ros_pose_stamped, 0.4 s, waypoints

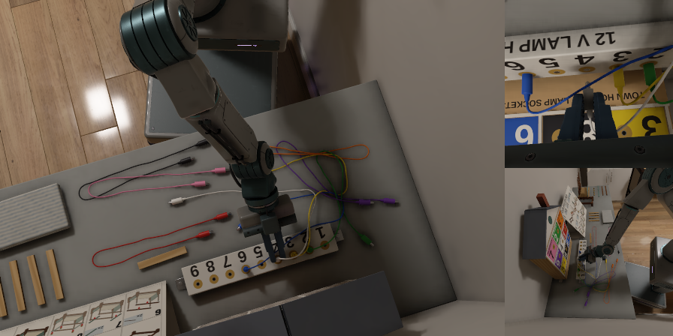R 648 209 70, 77 26 -58, -32 95 0, 10. Camera 726 166 1309, -21 -1 -98, -3 100 -1
pose: {position: {x: 0.6477, y: 0.2087, z: 0.0700}, orientation: {x: -0.143, y: 0.877, z: 0.073, w: 0.453}}
gripper: {position: 0.0103}

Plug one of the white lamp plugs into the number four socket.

pose: {position: {x: 0.6476, y: 0.2090, z: 0.0660}, orientation: {x: -0.144, y: 0.877, z: 0.073, w: 0.453}}
gripper: {position: 0.0004}
